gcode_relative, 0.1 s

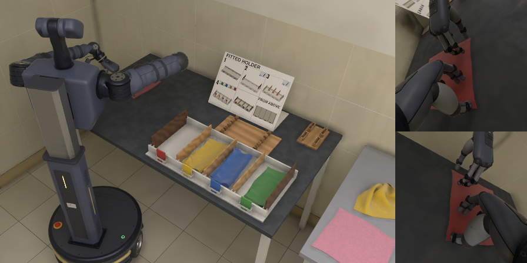R 519 -101 19, 2 2 -100, 74 67 3, 47, tips 15 16 124, 24 78 125, 6 78 125, -10 40 66, -21 39 59. L 592 36 19, -1 -3 -100, 14 99 -3, 47, tips 15 -16 124, 24 -78 126, 6 -78 126, -10 -40 66, -21 -39 60. Base. Camera -1234 -793 1336, 74 12 -66, 19 -98 2

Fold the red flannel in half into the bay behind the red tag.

T1 G91 G1 X0.0 Y0.2 Z-3.2 A0.0 B0.0 C0.0 S47.6
T2 G91 G1 X0.3 Y-0.4 Z-3.1 A0.0 B0.0 C0.0 S47.3
